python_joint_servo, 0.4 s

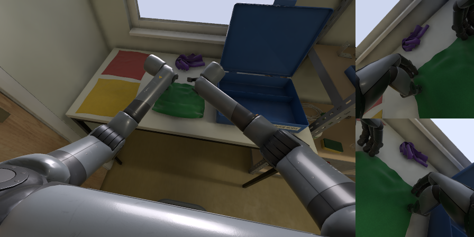R joints 49 14 -50 62 18 -60 51, 707 -17 816, 1 0 -100, 100 7 1, 30, tips 16 23 123, 26 69 125, 6 69 124, -15 69 121. L joints 35 13 -19 69 11 -61 22, 716 170 817, 1 0 -100, -100 6 -1, 30, tips 17 -23 124, 26 -70 125, 6 -70 125, -15 -70 121. Torso joints 654. Base. Head 10 56. Camera 118 12 1396, 55 10 -83, 17 -99 0
right.servo_j([0.851, 0.240, -0.877, 1.088, 0.314, -1.043, 0.886])
right.gripper.move(0.030)
right.move_thumb(0.016, 0.023, 0.123)
right.move_index(0.026, 0.069, 0.125)
right.move_middle(0.006, 0.069, 0.124)
right.move_ring(-0.015, 0.069, 0.121)
left.servo_j([0.612, 0.226, -0.333, 1.196, 0.185, -1.070, 0.381])
left.gripper.move(0.030)
left.move_thumb(0.017, -0.023, 0.124)
left.move_index(0.026, -0.070, 0.125)
left.move_middle(0.006, -0.070, 0.125)
left.move_ring(-0.015, -0.070, 0.121)
torso.move(0.654)
base.move(0.000, 0.000, 0.000)
head.move(0.173, 0.978)

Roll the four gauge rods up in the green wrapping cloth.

right.servo_j([0.843, 0.240, -0.881, 1.086, 0.307, -1.036, 0.890])
right.gripper.move(0.018)
right.move_thumb(0.017, 0.027, 0.123)
right.move_index(0.025, 0.062, 0.125)
right.move_middle(0.006, 0.061, 0.124)
right.move_ring(-0.014, 0.062, 0.121)
left.servo_j([0.610, 0.224, -0.336, 1.189, 0.185, -1.073, 0.382])
left.gripper.move(0.015)
left.move_thumb(0.017, -0.029, 0.124)
left.move_index(0.024, -0.061, 0.125)
left.move_middle(0.006, -0.061, 0.125)
left.move_ring(-0.014, -0.064, 0.121)
